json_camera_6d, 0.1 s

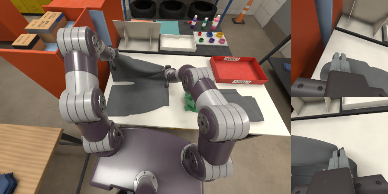R 146 -207 884, -8 -41 91, 100 -8 5, 5. L -217 -300 791, -8 -38 92, 100 -9 5, 4. Base. Head 12 60. Camera 810, 0 -50 -87
{"right": {"position": [0.146, -0.207, 0.884], "rotation": [-0.055, -0.907, -0.418, 0.995, -0.083, 0.050], "gripper": 0.005}, "left": {"position": [-0.217, -0.300, 0.791], "rotation": [-0.063, -0.921, -0.385, 0.995, -0.087, 0.045], "gripper": 0.004}, "base": [0.000, 0.000, 0.000], "head": [0.202, 1.049]}

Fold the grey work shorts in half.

{"right": {"position": [0.146, -0.207, 0.884], "rotation": [-0.055, -0.907, -0.418, 0.995, -0.083, 0.050], "gripper": 0.002}, "left": {"position": [-0.217, -0.300, 0.791], "rotation": [-0.063, -0.921, -0.385, 0.995, -0.088, 0.046], "gripper": 0.002}, "base": [0.000, 0.000, 0.000], "head": [0.200, 1.048]}
